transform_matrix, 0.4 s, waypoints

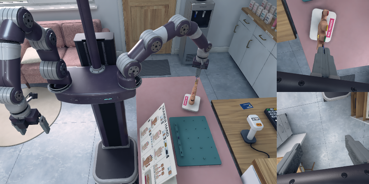R 341 -230 409, 0 0 -100, 0 100 0, 94. L -139 639 275, 1 -1 -100, -38 -93 0, 1. Base. Camera 834 220 1105, -71 1 -70, 4 100 -3
right matrix: -1.000 0.000 -0.001 0.341 0.000 1.000 -0.001 -0.230 0.001 -0.001 -1.000 0.409; gripper: 0.094
left matrix: 0.926 -0.377 0.005 -0.139 -0.377 -0.926 -0.005 0.639 0.007 0.003 -1.000 0.275; gripper: 0.001
base: 0.000 0.000 0.000

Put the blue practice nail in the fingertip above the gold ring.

right matrix: -1.000 0.000 -0.001 0.341 0.000 1.000 0.000 -0.230 0.001 0.000 -1.000 0.409
left matrix: 0.926 -0.377 0.005 -0.140 -0.377 -0.926 -0.004 0.641 0.006 0.002 -1.000 0.263; gripper: 0.000
